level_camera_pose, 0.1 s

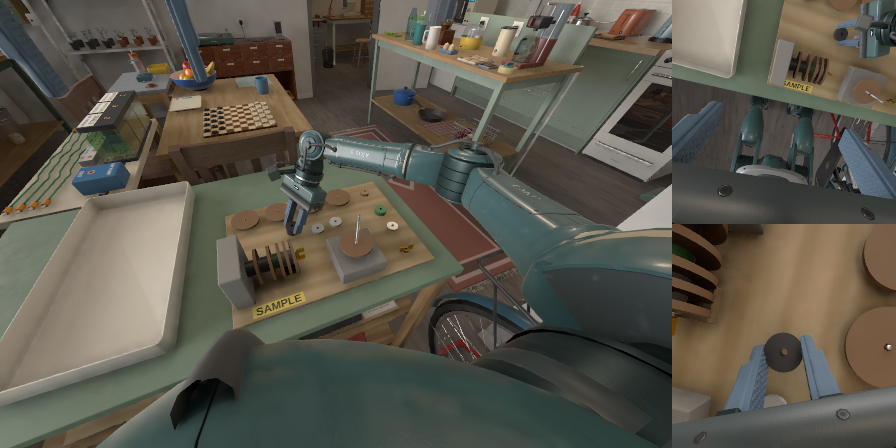R -110 435 409, -33 89 -32, -69 0 72, 31. L -196 60 254, 0 100 0, 93 0 37, 110. Base. Head -22 46. Camera 484, 0 73 69, 100 0 0
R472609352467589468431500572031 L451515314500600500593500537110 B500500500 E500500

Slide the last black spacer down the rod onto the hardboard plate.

R477598350467589468431500572025
